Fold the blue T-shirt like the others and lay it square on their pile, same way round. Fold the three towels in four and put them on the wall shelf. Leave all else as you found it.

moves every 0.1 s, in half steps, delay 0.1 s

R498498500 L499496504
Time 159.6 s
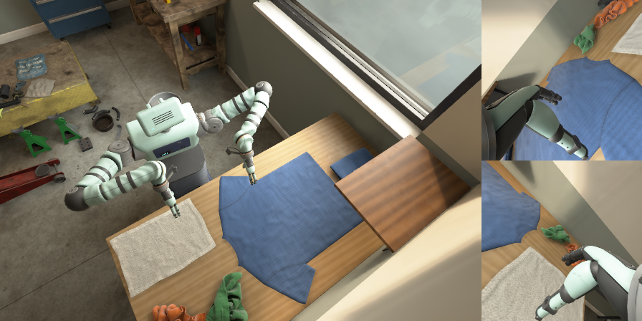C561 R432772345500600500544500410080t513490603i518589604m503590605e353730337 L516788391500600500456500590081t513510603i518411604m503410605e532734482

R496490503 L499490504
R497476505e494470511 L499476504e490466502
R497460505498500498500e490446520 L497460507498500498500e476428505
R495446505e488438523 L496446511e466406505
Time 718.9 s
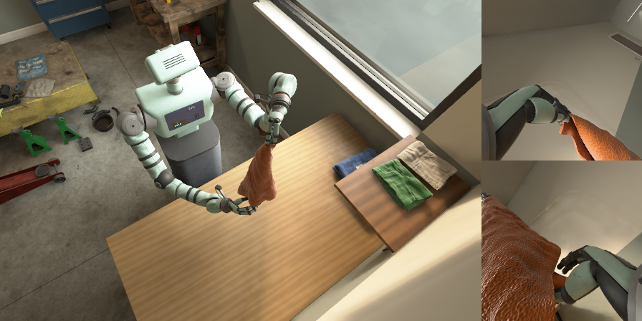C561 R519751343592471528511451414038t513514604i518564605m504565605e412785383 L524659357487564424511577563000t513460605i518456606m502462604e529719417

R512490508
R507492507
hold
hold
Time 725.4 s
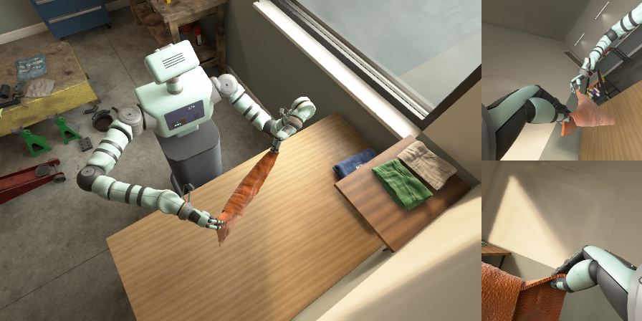C561 R486727314574567497548444432000t513530606i519540605m504541606e371707349 L537715382469582452544557569000t514460605i518455606m502462604e543758440

R486474509493504516500 L507518505504484497500e490522500
L501504504e494508493
Le499502496
hold
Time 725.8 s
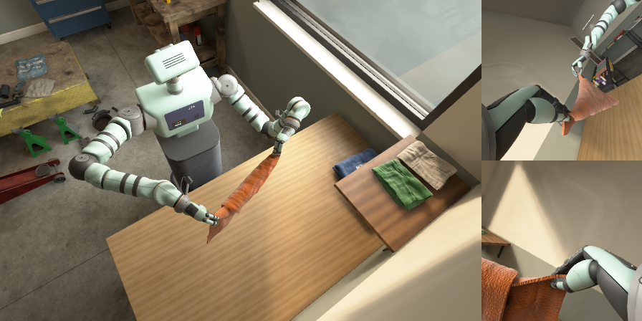C561 R483723316566575492552447433000t513530606i519540605m504541606e370696353 L540720383477584451536554576000t514460604i518455606m502462604e541762442

L498496502500498500500
hold
hold
L498496502
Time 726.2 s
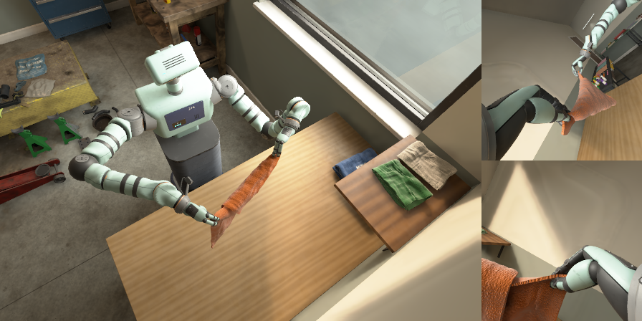C561 R483723316566575492552447433000t513530606i519540605m504541606e370696353 L540720383477584451535554576000t514460604i518455606m502462604e541762442

hold
hold
hold
L498498500
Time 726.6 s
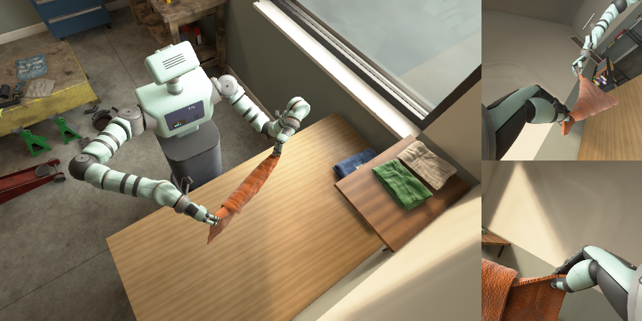C561 R483723316566575492552447433000t513530606i519540605m504541606e370696353 L540720383477584451535554576000t514460604i518455606m502462604e541762442

hold
hold
L498496502
hold
